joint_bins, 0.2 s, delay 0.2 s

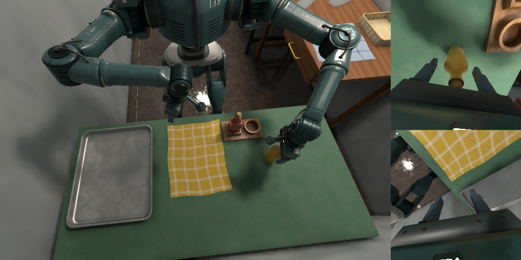R joints 99 29 -98 114 -81 96 15, 360 -113 214, -9 -22 -97, 93 -36 0, 64. L joints 86 46 -103 81 -90 74 -70, 524 291 96, 0 0 -100, -97 26 0, 84. Torso joints 414. Base. Camera 714 -54 796, -42 2 -91, 11 99 -2

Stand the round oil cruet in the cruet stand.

128 128 128 128 128 128 128 148 128 128 128 128 128 128 128 195 128 128 128 128
